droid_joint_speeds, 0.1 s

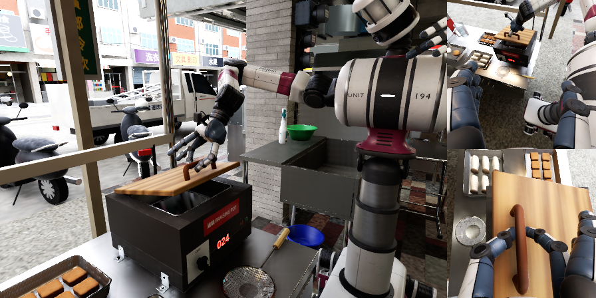R joints 142 71 28 119 62 52 -38, 546 -426 307, 60 -12 -79, 0 -99 15, 6, tips 0 -14 145, 23 90 139, 0 9 146, -23 90 139. L joints 142 66 93 138 134 50 -84, 283 67 611, 26 -78 -56, -96 -27 -8, 126, tips 0 76 145, 23 -74 147, 0 -74 147, -23 -74 147. Torso joints 336. Camera 1078 84 542, -77 -59 -25, -60 80 -2

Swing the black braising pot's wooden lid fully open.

[0.57, 0.33, 0.08, -0.41, 0.90, 0.30, -1.00, 1.00, 0.000, 0.000, 0.000, 0.000, 0.000, 0.000, 0.000, 0.000, 0.000, 0.000, 0.000, 0.000, -0.01, 0.01, 0.00, 0.00, 0.00, 0.00, -0.01, 0.00, 0.000, 0.000, 0.000, 0.000, 0.000, 0.000, 0.000, 0.000, 0.000, 0.000, 0.000, 0.000, 0.000]
